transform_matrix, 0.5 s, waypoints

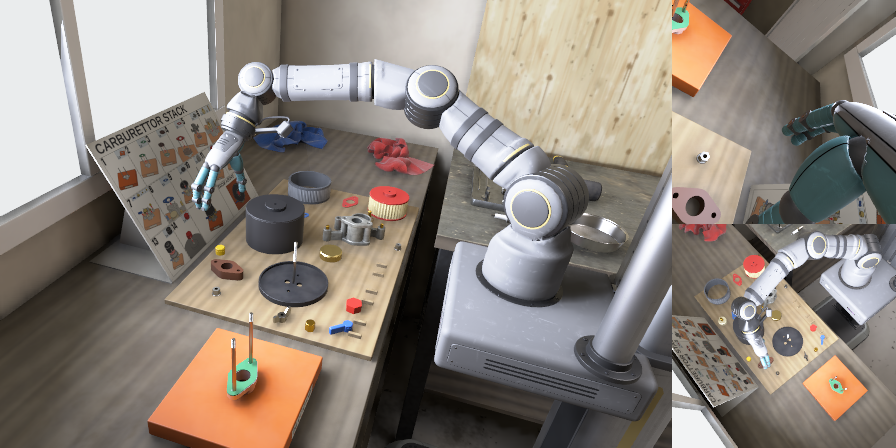R 611 52 1011, 0 0 -100, 32 95 0, 81, tips 13 -10 103, 20 89 104, 6 89 105. Base. Camera 209 779 1430, 21 -84 -49, -95 -29 9
matrix: -0.948 0.318 0.000 0.611 0.318 0.948 0.001 0.052 0.000 0.001 -1.000 1.011; gripper: 0.081; thumb: 0.013 -0.010 0.103; index: 0.020 0.089 0.104; middle: 0.006 0.089 0.105
base: 0.000 0.000 0.000

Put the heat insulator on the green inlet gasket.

matrix: -0.950 0.311 0.004 0.610 0.311 0.950 0.001 0.053 -0.004 0.002 -1.000 0.970; gripper: 0.056; thumb: 0.013 0.005 0.105; index: 0.020 0.074 0.105; middle: 0.006 0.074 0.105
base: 0.000 0.000 0.001
